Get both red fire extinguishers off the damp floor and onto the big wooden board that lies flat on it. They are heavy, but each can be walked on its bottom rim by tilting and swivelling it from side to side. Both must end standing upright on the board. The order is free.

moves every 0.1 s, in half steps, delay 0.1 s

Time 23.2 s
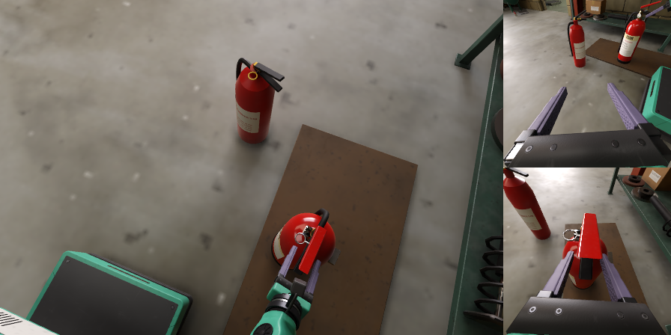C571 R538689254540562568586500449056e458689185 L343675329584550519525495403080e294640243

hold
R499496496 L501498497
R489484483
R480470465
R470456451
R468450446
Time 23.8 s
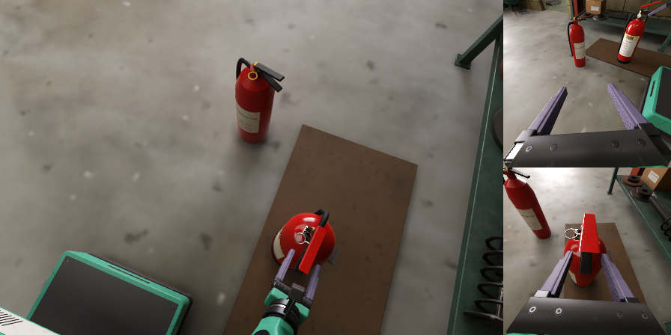C571 R536686251541562567586500448056e457688183 L343675329584550520526495403080e294640243

R467450444e493498481
R471450447499498498500 L500498500
R485440446496488491500
R503424447494476485500
R517412467493470481500e589464465
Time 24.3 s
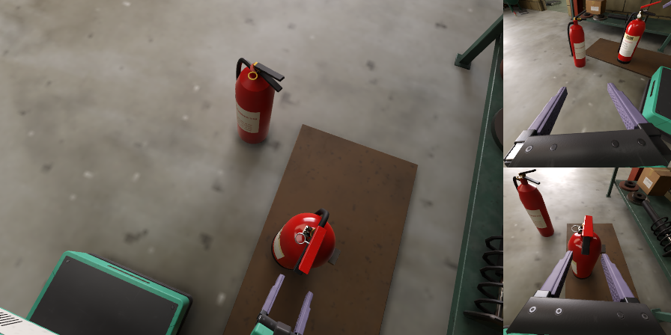C571 R528672236541561568587497451056e458687177 L343675329584550519525495403080e294640243

R528404494494470479500e603442451
R531408524493470477500e603430456
R532418550494470479500
R534432566494472479500
R533442573494472479524
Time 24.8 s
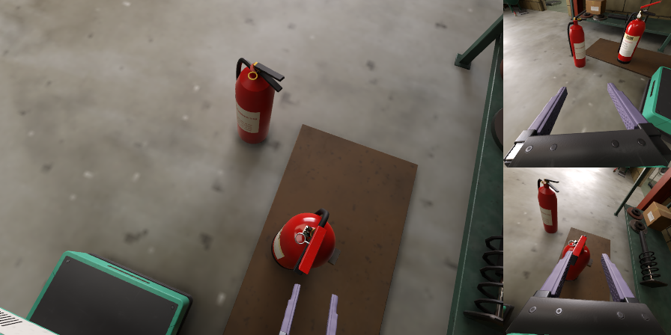C571 R535649238532559574595478477056e483672168 L343675329584550520525495403080e294640243

R532448578493472477500
R532452582495470476500
R531454591496470478500
R531454597496470478500
R528462588496474478500
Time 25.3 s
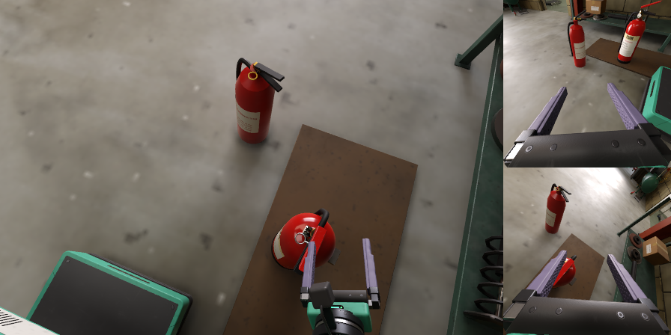C571 R543636259522560577591459505080e501652173 L343675329584550520526495403080e294640243

R520470574498474479500
R517476560500478483500
R523478547499486487500e493354488
R528480539500490489500e487382511
R512490536502492493500
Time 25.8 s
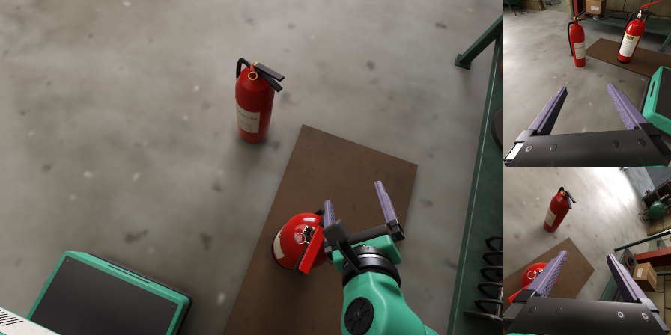C571 R549628277515561578581447526080e505619173 L343675329584550520525495403080e294640243

hold
hold
hold
hold
R502498499
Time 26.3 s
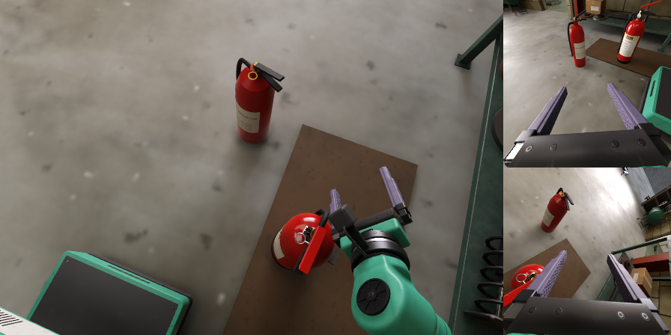C571 R551627282514560579578444528080e505611176 L343675329584550520525495403080e294640243

R503496501505500502500
R503494501512500504500e502510493
R503494503518502508500
R507490506524504512500e502524489
R508492510530504516500e501526487
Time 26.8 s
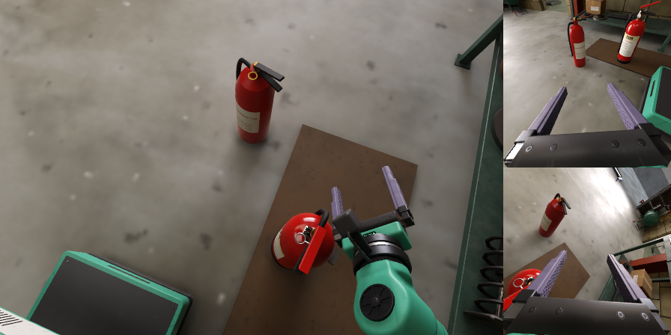C571 R551626283513554583580445523080e505614175 L343675329584550520525495403080e294640243

R506490515535504519500e502534489
R506490521537506522500e506544498
R505492530538506526500e507552506
R500492539541508527500e506552510
R495498549539510530500e505562519
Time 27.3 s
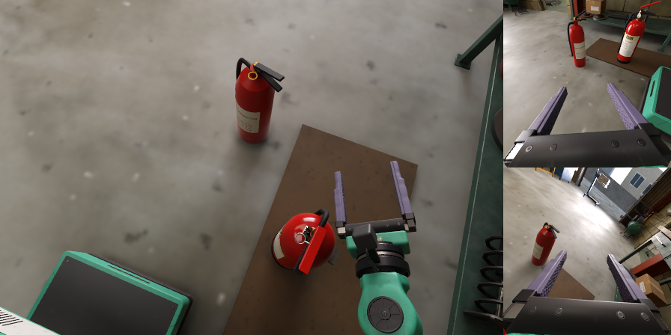C571 R553624288509529595590457504080e506623173 L343675329584550520525495403080e294640243

R487502561535508534500e507550529
R473504575531506535500e508538542
R461512586525506536500e504538548
R446518594516504535500e504530559
R434520594508500531500e502516561
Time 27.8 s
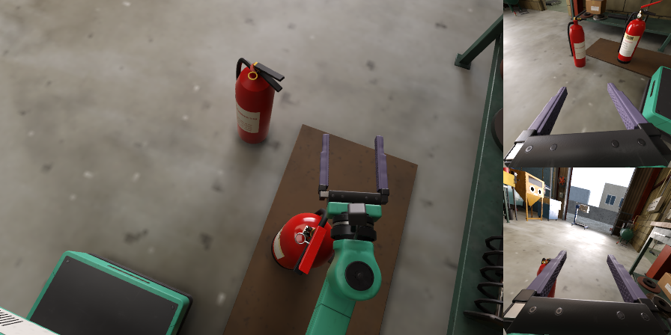C571 R548626305511503599599488490080e507635182 L343675329584550520526495403080e294640243

R420522593499498526500e501506562
R412524588493498520500e499498563
R409526581487496516500e497490557
R408528568485496510500e496482555
R411532554481494505500e495480547
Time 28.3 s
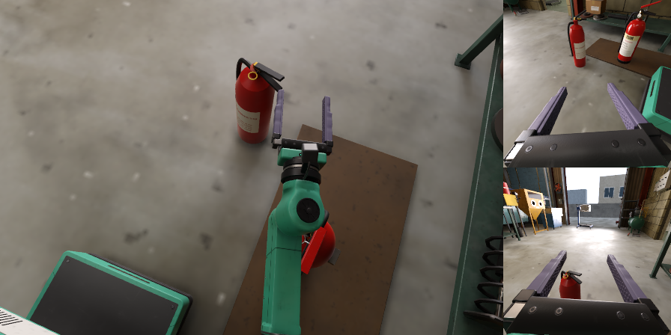C571 R527632329508507599599510491080e507636198 L343675329584550520526495403080e294640243

R428526541482496503500e494474541
R438526528483496500500
R453518518486498497500
R466514511489498498500
R479508506493498498500
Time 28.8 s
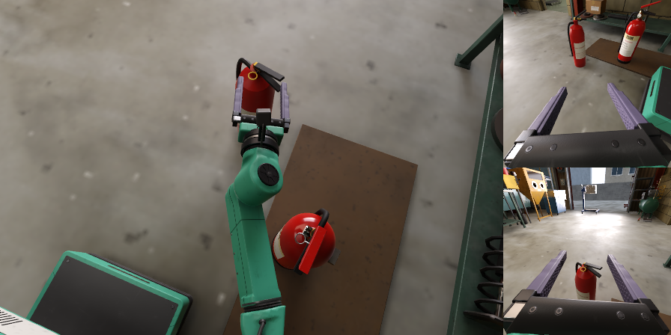C571 R509639340504522597599510493080e506631208 L343675329584550520525495403080e294640243

hold
hold
hold
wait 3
R501496497
hold
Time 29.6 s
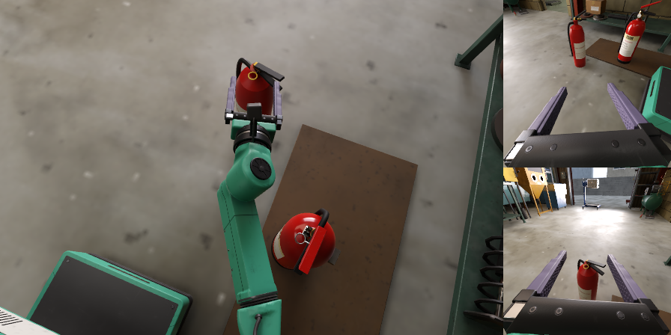C571 R506640341504525597599510494080e505630209 L343675329584550520525495403080e294640243

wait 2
R499500498 L499500498
R499506498e499504503 L499506498e500506500
R499514498e499514503 L499514498e500516500
R502522499e499524503 L502522499e500526500
R500532500e499534503 L502530499e501534502
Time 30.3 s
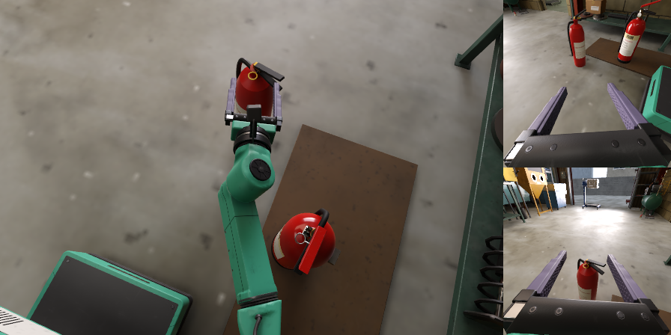C571 R506642341504525597599509494080e505631209 L343677329584550520525495403080e294641243

R499540498e499540503 L500540500e501536502
R499546498e500544500 L499546498e501536502
R501542497e500542500 L499540498e500536500
R501538497e499540503 L499538498e500538500
R499534498e501538502 L499534498e501536502
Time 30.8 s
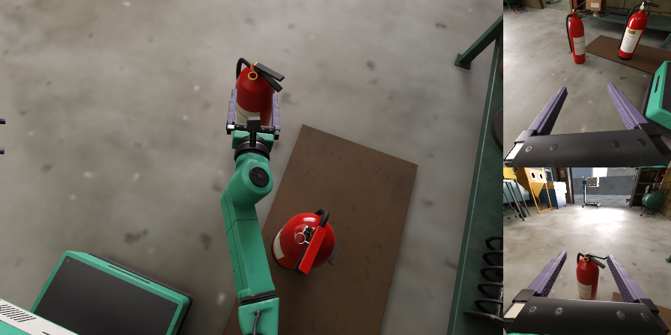C571 R506653341504525597599510494080e505641209 L343688329584550520525495403080e294651243

R500534500e499536503 L502534499e501534502
R500532500e499534503 L502532499e499532503
R499538498e501538502 L500536500e498538501
R499540498e500544500 L499540498e500544500
R501540497e500542500 L499538498e500544500
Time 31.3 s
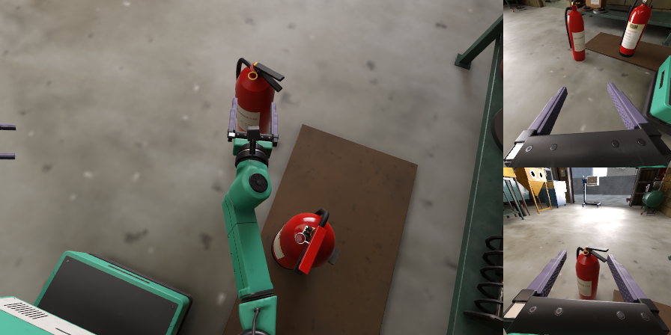C571 R506663341504525597599510494080e505651209 L343698329584550519525495403080e294661243

R499540498e501542502 L499540498e500542500
R499542498e499544503 L500544500e501544502
R500542500e499544503 L500542500e501542502
R502542499e499544503 L502540499e500540500
R501538497e501542502 L501538497e500540500
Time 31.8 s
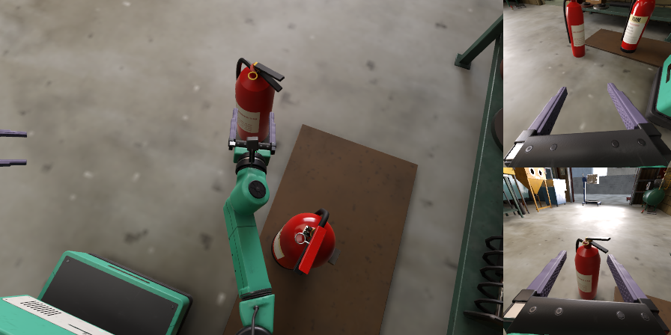C571 R506674341504525597599510494080e505663209 L343709329584550520525495403080e294672243

R499536498e500540500 L499536498e500540500
R500536500e499540503 L499538498e500540500
R500538500e499538503 L500538500e501538502
R499536498e500536500 L500534500e501536502
R499532498e500536500 L500532500e500534500
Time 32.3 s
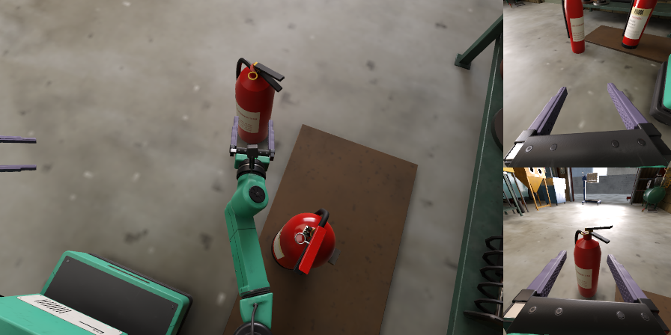C571 R506685341504525597599510494080e505673209 L343720329584550519525495403080e294683243

R502534499e501536502 L500534500e500536500
R500538500e501540502 L502538499e500538500
R499538498e500542500 L501538497e500540500
R499536498e500540500 L499536498e500538500
R502534499e500536500 L500534500e500536500
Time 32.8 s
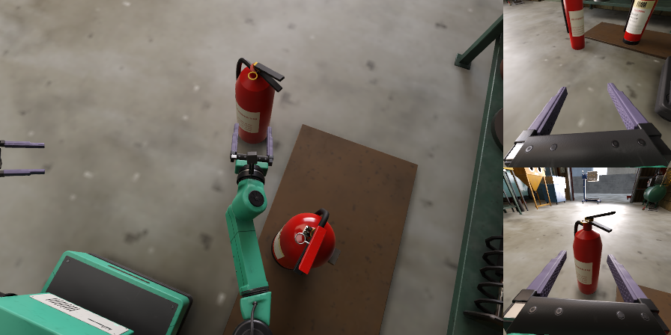C571 R506695341504525597599510494080e505684209 L343730329584550520525495403080e294693243

R500536500e501538502 L500536500e501538502
R500532500e500536500 L500532500e500538500
R499526498e500532500 L499524498e499538498
R499514498e500520500 L501514497e500526500
R501506497e500508500 L500506500e500510500
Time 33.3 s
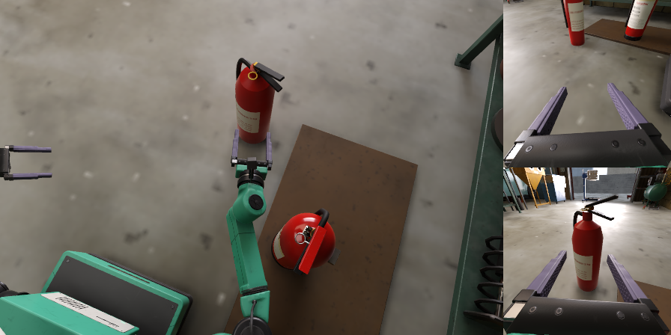C571 R506704341504525597599509494080e505693209 L343739329584550520525495403080e294703243

R502500499e501500502
Re499502503 Le500498500
hold
hold
R502518527497500499500
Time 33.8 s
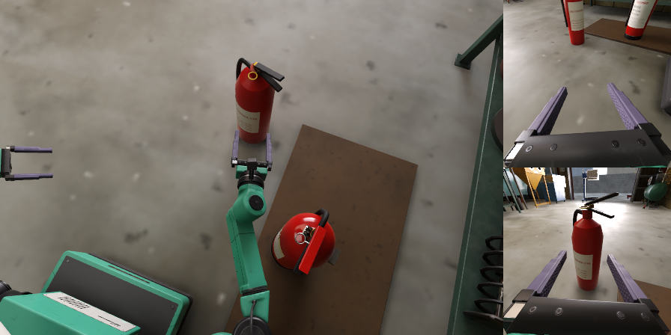C571 R506705341504525597599510494080e505694209 L343740329584550520525495403080e294705243

R505532556495500498500
R502540572494498496500
R498540572495500493500
R493538571497500493500
R488536569497500493500
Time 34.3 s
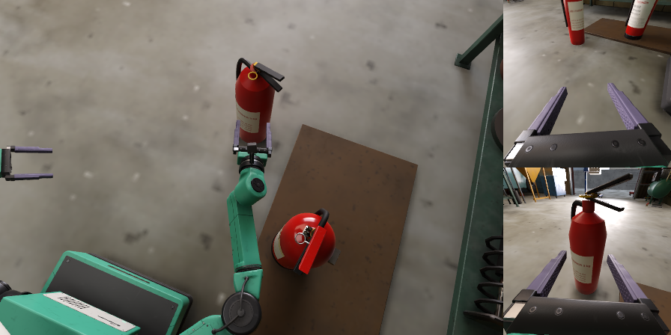C571 R506713355503529596600506494080e499694223 L343740329584550520525495403080e294705243

R485526562499502492500
R482518552501502491500
R486510542502506493500
R490500534502510495500
R490496530503512497500
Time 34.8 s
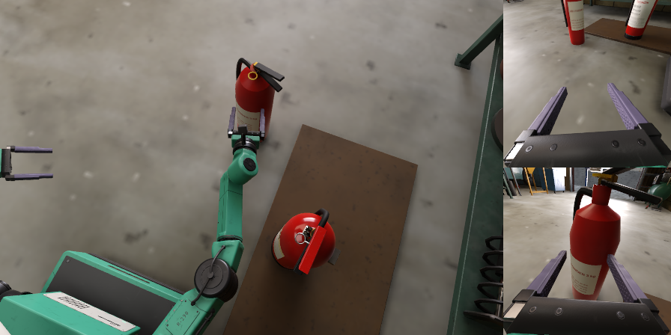C571 R502720370506529595600499494080e483696240 L343740329584550520526495403080e294705243

R483492524503510497500
R471492513502498499500
R454490503501486504500
R440492495501478504500 L502498499
R434494491501478504500
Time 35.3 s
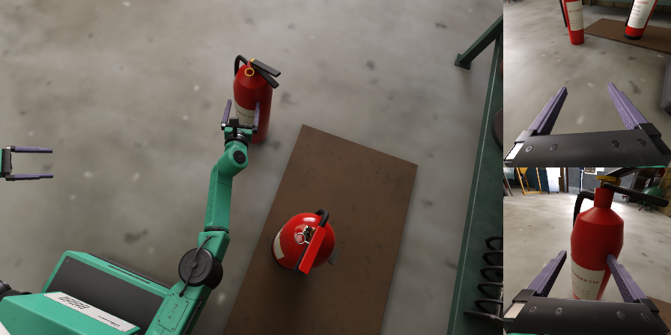C571 R498719375510528595600499490080e476698245 L343740329584550519525495403080e294705243

R441496493501480504500
R451498495501484502500 L499498498
R455500500501488502500
R456500502501490502500
R459502505500490500500
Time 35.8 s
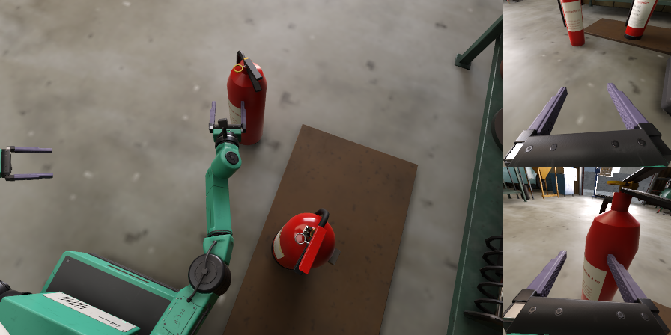C571 R486717374497527596600501503080e480697242 L343740329584550520525495403080e294705243

R461502509
R460504513
R463504516
R467506519
R470506518500500500500
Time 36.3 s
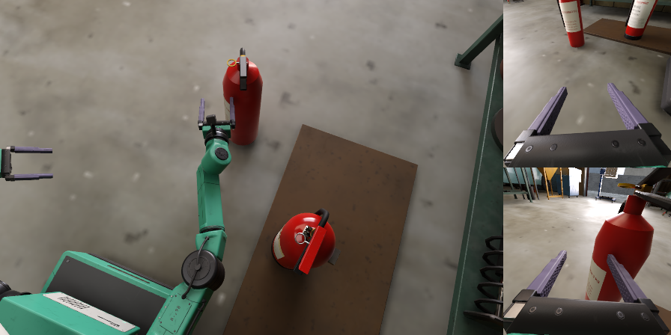C571 R477717377495527596600500506080e475697245 L343740329584550520526495403080e294705243

R477508501499496503500
R482508481498490505500
R489508472498486505500
R491508471497486503500
R489508472497488503500
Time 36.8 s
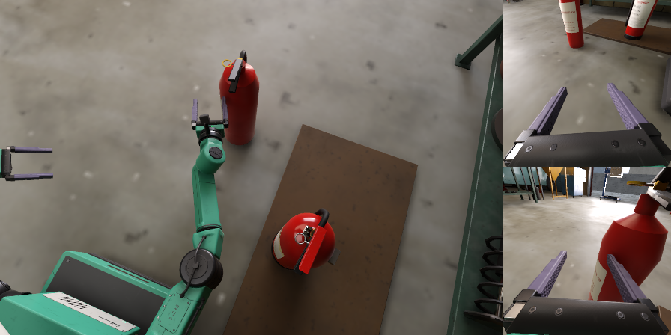C571 R471718376490528596599501510079e476698245 L343740329584550520525495403080e294705243

R490506469497490503500
R499492458501496502500
R511470446506504500477
R531444441513514499500
R552426445516522498500
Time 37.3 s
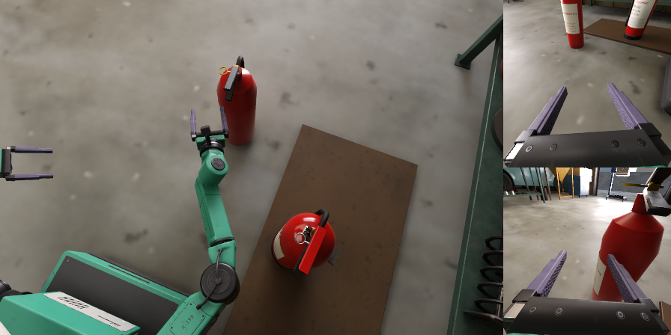C571 R471717366486527595599503514080e488700236 L343740329585550519525495403080e294705243

R565418453518528497500e530526456
R568416459518528497500
R562426467518526497500
R553438475516522498500
R531462486
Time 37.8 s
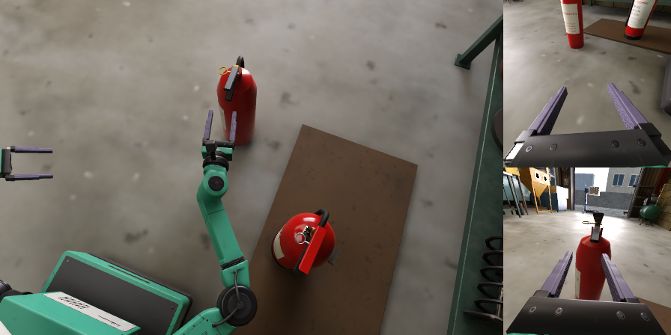C571 R486698354509513599600500491056e496705225 L343740329585550519525495403080e294705243

R512484493
R503496497502502499500
hold
hold
R492498518500508500500
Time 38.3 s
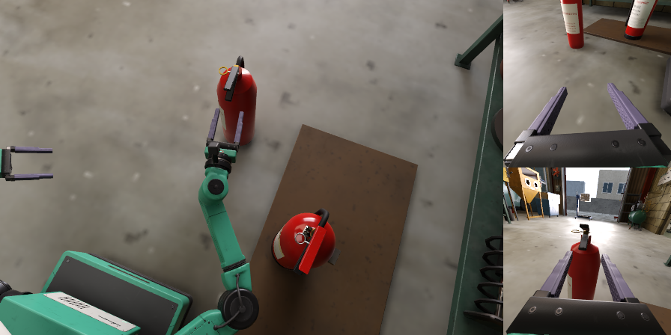C571 R490694352514509599599500486056e497705224 L343740329584550520525495403080e294705243

R486500536500514500500
R491500544500512500500
R506502549
R512504553
R512504553
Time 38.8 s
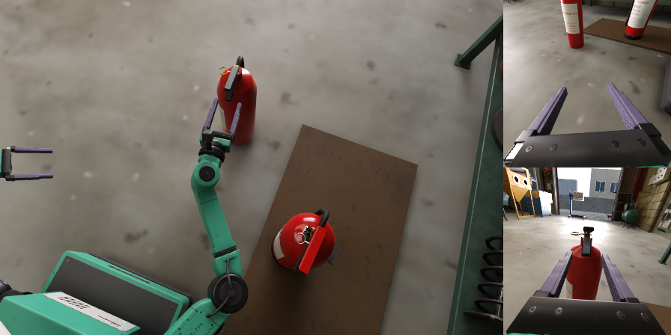C571 R489694362522509597598500478056e489705233 L343740329584550520525495403080e294705243

R510502548
R508500538
R506498521
hold
hold
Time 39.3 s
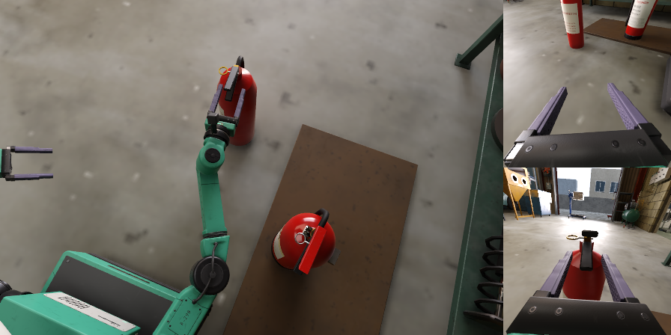C571 R491695373522509597598500478056e479703242 L343740329584550520526495403080e294705243

R499498498500500500460
R499498498500500500460
R501498497500500500460
R502498499500500500460
R504498499500500500480
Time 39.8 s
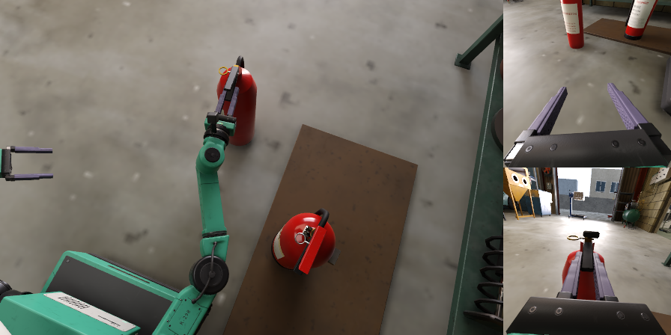C571 R490695373521509597598500479020e479703243 L343740329584550520525495403080e294705243

hold
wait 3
Re506486498
Re510476498
Re511470500
Re509468501
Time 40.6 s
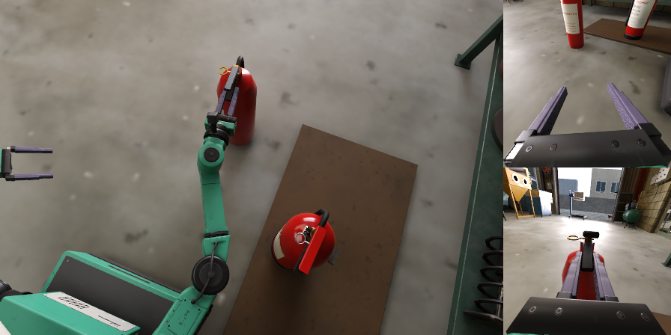C571 R491695373521509597598500479020e480700242 L343740329584550520525495403080e294705243

Re506470500
Re504468499
Re503470501
R504498499500502500500
hold
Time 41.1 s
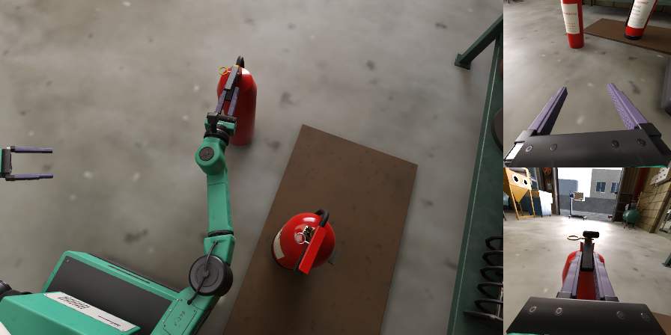C571 R490695373521509597598500479020e482692242 L343740329584550520525495403080e294705243

hold
R466498496499508492500
R433498494501516485500
R417498490502518482500e472484517
R433500488502516489500e473490515
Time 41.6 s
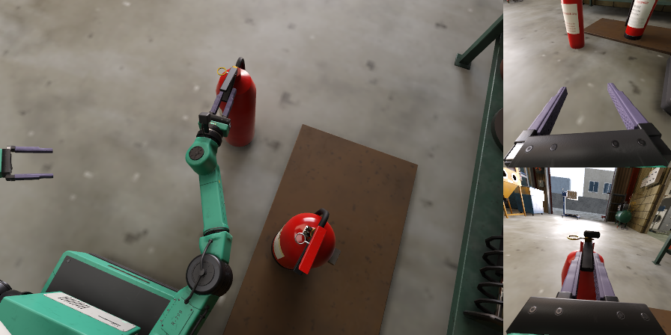C571 R486695372531508595595496469020e480690243 L343740329584550519525495403080e294705243

R473504487501518497500 L500498500
R503504490500518506500
R533504498499518513500
R553504503496514519500
R566498500497500520500 L499498498
